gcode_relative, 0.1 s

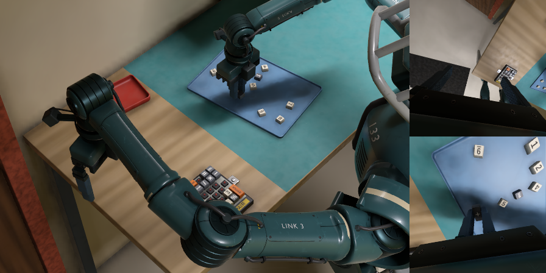R 518 -176 40, 0 0 -100, -27 -96 0, 17. L 536 339 307, 0 0 -100, 0 -100 0, 110. Base. Camera 0 896 1340, 31 -54 -78, -88 -48 -2

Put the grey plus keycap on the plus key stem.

T1 G91 G1 X-6.2 Y16.1 Z6.8 A0.0 B0.0 C0.0 S12.0
